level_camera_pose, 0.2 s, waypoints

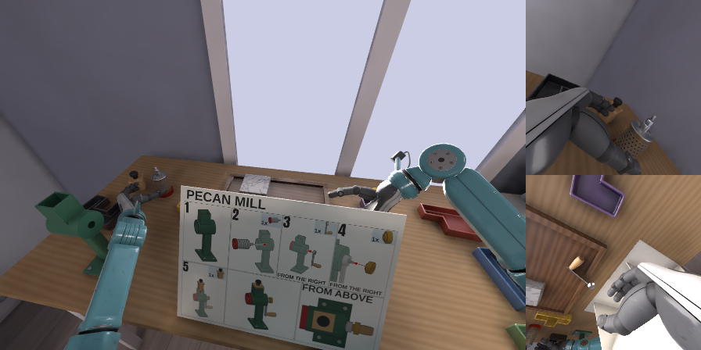R 175 370 345, -94 20 27, 8 91 -41, 36, tips 15 21 124, 21 72 125, 4 73 125. L -387 467 508, 24 25 94, 97 0 -24, 92, tips 15 7 124, 21 -100 125, 4 -101 125. Base. Head 10 39. Camera 538, 0 62 78, 100 0 0
R544593336406520527508591459036t500500500i500500500m500500500 L403617377524525594597500476092t500500500i500500500m500500500 B500500500 E500500

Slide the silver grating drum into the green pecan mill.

R538603337408519535498585448036i500499501
